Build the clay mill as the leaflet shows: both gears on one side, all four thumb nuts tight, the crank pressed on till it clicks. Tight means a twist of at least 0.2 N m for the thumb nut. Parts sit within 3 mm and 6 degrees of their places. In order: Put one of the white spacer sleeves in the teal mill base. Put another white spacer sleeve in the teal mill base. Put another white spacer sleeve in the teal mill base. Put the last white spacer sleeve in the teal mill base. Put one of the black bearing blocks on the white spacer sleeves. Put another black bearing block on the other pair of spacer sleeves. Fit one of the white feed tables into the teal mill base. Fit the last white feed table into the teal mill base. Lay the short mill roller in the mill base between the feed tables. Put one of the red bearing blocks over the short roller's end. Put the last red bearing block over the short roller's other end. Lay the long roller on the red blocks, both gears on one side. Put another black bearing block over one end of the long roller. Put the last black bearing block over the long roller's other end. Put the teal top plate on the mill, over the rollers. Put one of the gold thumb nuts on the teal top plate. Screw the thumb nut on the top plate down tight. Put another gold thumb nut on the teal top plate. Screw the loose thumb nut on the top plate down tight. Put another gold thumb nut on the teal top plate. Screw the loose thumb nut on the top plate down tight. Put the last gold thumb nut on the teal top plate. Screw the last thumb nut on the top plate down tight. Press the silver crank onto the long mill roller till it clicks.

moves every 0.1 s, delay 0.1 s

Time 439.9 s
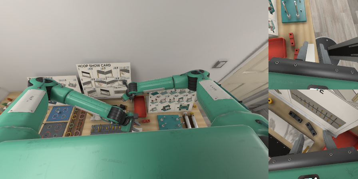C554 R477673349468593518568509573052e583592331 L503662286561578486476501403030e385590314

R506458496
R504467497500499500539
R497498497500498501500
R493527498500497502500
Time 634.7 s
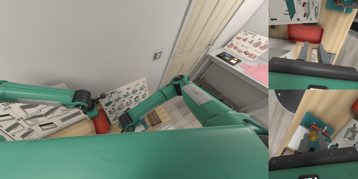C554 R484684287499600499421500562024e566608327 L434650304501600501546500411026e351557289

R503499501501560499500
R504499501500560499500
R504499501500560499500
R504499500500560499500
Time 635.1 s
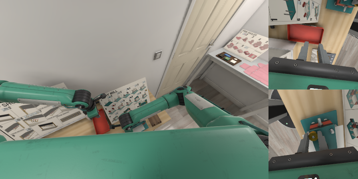C554 R484684287499600500495500600024e573621317 L434650304501600501546500411026e351557289

R504499500500560499500
R504499500500560499500
R503499499500560499500
R503499499500560499500e503519477
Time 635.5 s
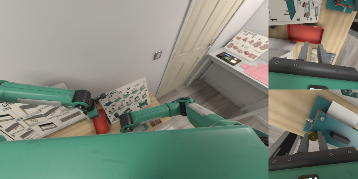C554 R484684288499600500573500569024e576633304 L434650304501600501546500411026e351557289

R503499499500560499500e501508490
R503499498500560499500e500501498
R503499498500560499500e500499501
R502499498500547499500e500502498
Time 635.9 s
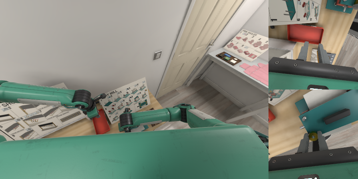C554 R484684288500600500600500500024e576635301 L434650304501600501546500411026e351557289

R502499498499524499500
hold
hold
R502498498500501500514
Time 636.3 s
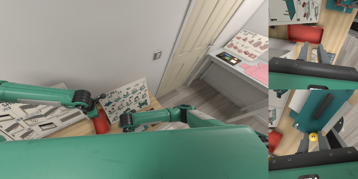C554 R484684288500600500595500470024e576636300 L434650304501600501546500411026e350557289

R502498498500501500512
hold
R501500499
R501500499500496499500
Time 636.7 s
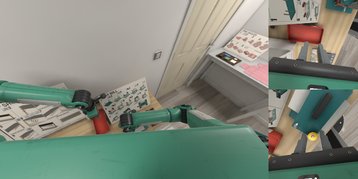C554 R484684288500600500595500469036e576636300 L434650304501600501546500411026e350557289

R501500499500478500500
R501499500500459500500
R501499500500449500500
R501499500500447500500
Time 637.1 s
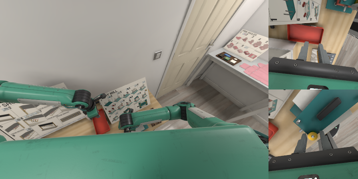C554 R484684288500600500598500519036e575629308 L434650304501600501546500411026e350557289

R501499499499447500500e492471531
R501499499499447500500
R501499499500447500500
R502499499500450500464
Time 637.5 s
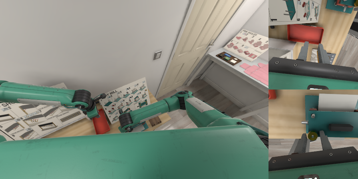C554 R484684288500600500564500577036e571617320 L434650304501600501546500411026e350557289

R502499499499468500500
R502499500500488500500
hold
R502499500500504500500
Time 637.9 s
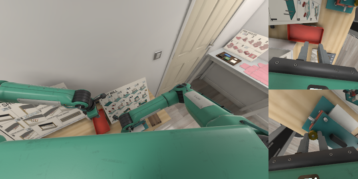C554 R484684287500600500530500595024e569613323 L434650304501600501546500411026e351557289

R502499500500523500500
R501499500500542500500
R501499500500552500500e511524478
R501499500500554500500
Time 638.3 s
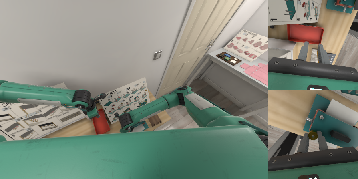C554 R484684287500600500572500570024e572620317 L434650304501600501546500411026e351557289

R501499500501555500500
R502499501501551500500
R502499501500533500500
R502499500500514500500
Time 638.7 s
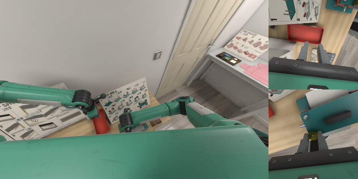C554 R484684288500600500599500515026e576630308 L434650304501600501546500411026e351557289

hold
hold
R502499500500502499515
R502499500500502499512
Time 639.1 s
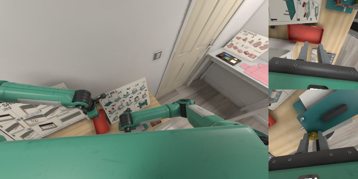C554 R484684288500600500600500510025e575630307 L434650304501600501546500411026e351557289

R502499499501501500500
hold
R502497498500500500500
R505486502
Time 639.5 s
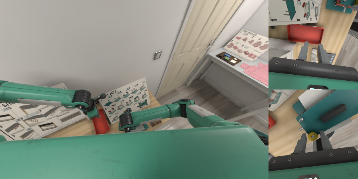C554 R484683288500600500600500509037e575630307 L434650304501600501546500411026e350557289

R512474506
R526470515
R538471524
R545475528
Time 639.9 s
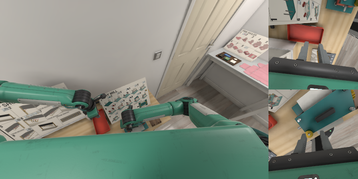C554 R494672294500600500600500508037e586624310 L434650304501600501546500411026e351557289

R545478527e547471505
R536482522
R526487516
R514493508
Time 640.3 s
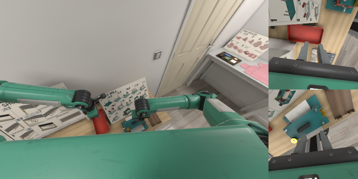C554 R508665303500600500600500509037e601614311 L434650304501600501546500411026e350557289

hold
hold
hold
hold
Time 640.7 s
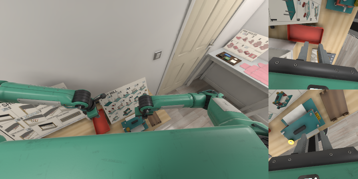C554 R510664305500600500600500509037e603613311 L434650304501600501546500411026e350557289

hold
B500501501
B501506505
B501512512
B502519519
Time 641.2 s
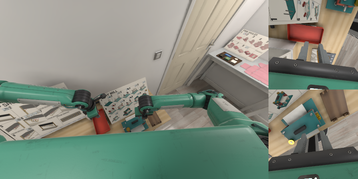C554 R510664305500600500600500509037e600613312 L433650304501600501546500411026e348557288

B502526526
B503532532
B503538538
B503543544
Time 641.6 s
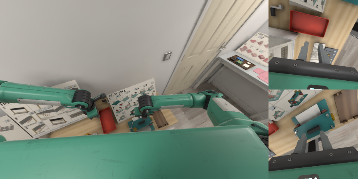C554 R510664305500600500600500509037e602613311 L434650304501600501546500411026e350557289

B503549549
B503554554
B503558559
B503562564
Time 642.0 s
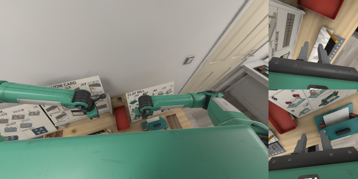C554 R510664305500600500600500509037e597613313 L433650304501600501546500411026e345557285

B504566567
B504569569
B503571572
B503573574
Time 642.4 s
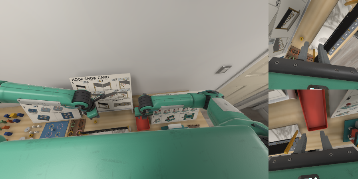C554 R510664304500600500600500509037e602613310 L434650304501600501546500411026e350557288

B503574575
B503575576
B503575575
B503575575
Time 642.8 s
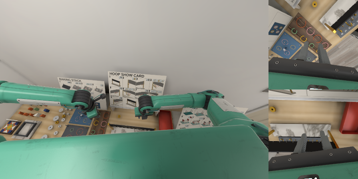C554 R510664304500600500600500509037e596613313 L434650304501600501546500411026e344557284

B503573574
B503571572
B503569570
B503566567
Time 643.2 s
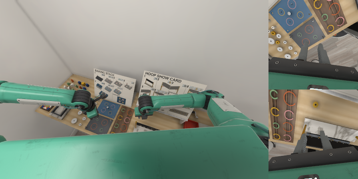C554 R510664304500600500600500509037e597613313 L434650304501600501546500411026e345557285

B504563563
B504559559
B503554555
B503549550
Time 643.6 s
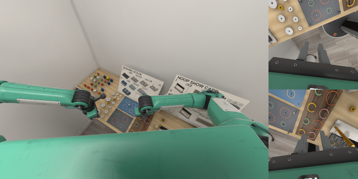C554 R511664304500600500600500509037e599613312 L434650304502600501546500411026e347557286

B503544544
B503538539
B502532533
B502526526
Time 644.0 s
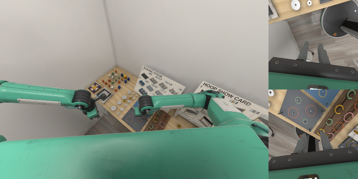C554 R511664305500600500600500509037e604613311 L434650304502600501546500411026e351557289

B502520520
B502513513
B501506507
hold
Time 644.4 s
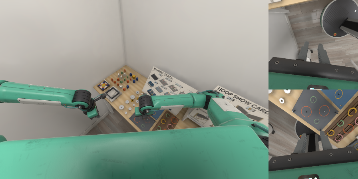C554 R511664305501600500600500509037e604613311 L435650304502600501546500411026e351557289

hold
hold
hold
hold
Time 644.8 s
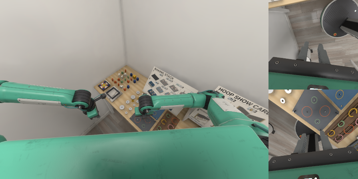C554 R510664305500600500600500509037e602613311 L434650304501600501546500411026e350557289

hold
hold
hold
L511506508500506500511
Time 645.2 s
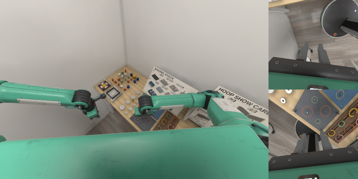C554 R510664305500600500600500509037e603613311 L434650304501600501546500411026e350557289

L520514519500512500500
L530522530500517500500
L535526537500520501500
L538528538501522500500e548512544
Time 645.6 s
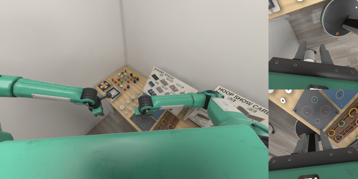C554 R510664305500600500600500509037e603613311 L443657314501600500528500404037e363561305

L539527538501523500500e546509539
L538527537501523500500
L538527538501522500500
L537527538501522500500
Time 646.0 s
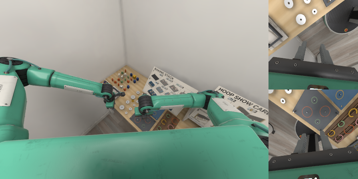C554 R510664305500600500600500509037e603613311 L460671333500600500491500400037e383567319

L537527539501523500500
L537528539501523500500
L537528538501522500500
L537527538501522499500
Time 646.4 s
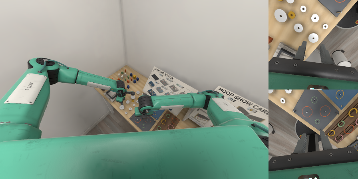C554 R510664305500600500600500509037e602613310 L474682347500600500463500407037e404576327

L535526536501521499500
L528521530501518500500
L519515522501513500500
L509507511501507500500
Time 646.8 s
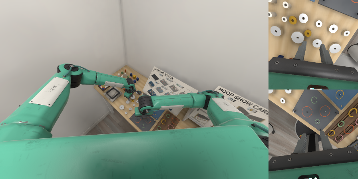C554 R510664304500600500600500509037e602613310 L488693362500600499437499423037e420585328

L502502503
hold
hold
hold
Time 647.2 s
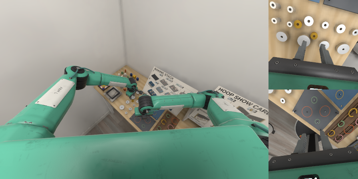C554 R510664304500600500600500509037e602613310 L489693364500600500435500424037e422586328

hold
L499499499
L498499500
hold
hold
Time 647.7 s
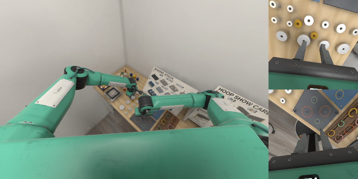C554 R510664304500600500600500509037e602613310 L489693364500600500435500424037e421586328

hold
L500499498500508500500
L501500497500516500500
L501500497501521500500
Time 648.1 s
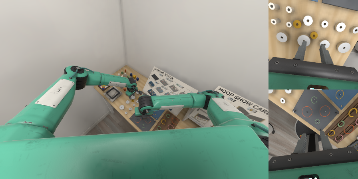C554 R510664304500600500600500509037e602613310 L489694363500600500425500434037e422586328

L501501497501524500500
L501501497500525500500
L501501496500525500500e505499501
L501501496500525500500
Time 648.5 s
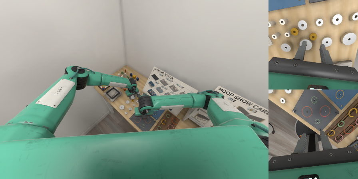C554 R510664304500600500600500509037e602613310 L490694362500600500406500466037e423585328

L501501497500524500500
L501507497500519500500
L500514498500514500500
L500521498500508500500
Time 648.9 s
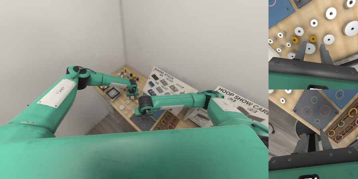C554 R510664305500600500600500509037e602613310 L490698362500600500401500490037e424587328

L500524498
L500524499
L499521499
L499514499
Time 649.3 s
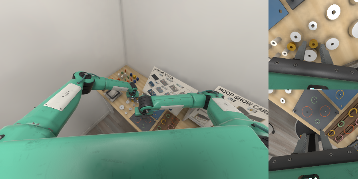C554 R510664304500600500600500509037e602613310 L490708362500600499400500492037e428595325

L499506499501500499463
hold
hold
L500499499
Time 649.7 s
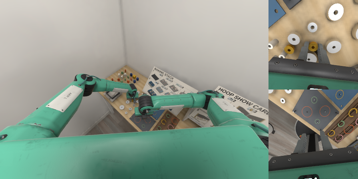C554 R510664305500600500600500509037e602613310 L491710362501600500400501492025e428596325

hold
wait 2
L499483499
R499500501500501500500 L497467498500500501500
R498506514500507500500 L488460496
